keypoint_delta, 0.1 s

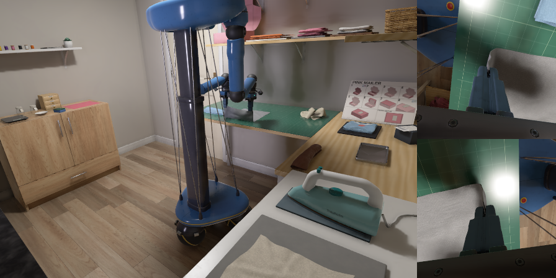R 290 476 1818, -5 100 -6, -61 -7 -79, 2. L 111 475 1965, -4 100 -6, 61 7 79, 2. Base. Camera 1380, -2 36 93, 100 6 0

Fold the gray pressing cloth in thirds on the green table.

R513490517506500507501501500 L514490516503500508498501501 B500500500
